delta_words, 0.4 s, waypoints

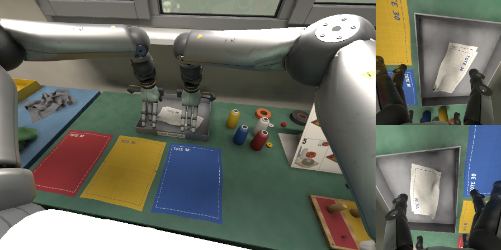R 15 441 462, 2 99 10, -16 11 -98, 126, tips 0 -75 145, 23 102 129, 0 74 146, -23 102 129. L -152 443 490, 1 99 10, 16 -10 98, 126, tips 0 75 145, 23 -102 129, 0 -74 147, -23 -102 129. Base. Camera 1373, 0 75 66, 100 0 0

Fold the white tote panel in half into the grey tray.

R left 5 down 3 away 5 tipaway 0t500499500i500500500m500500500r500500500 L left 5 down 4 away 5 tipaway 0t500501500i500500500m500501500r500500500 B531545499
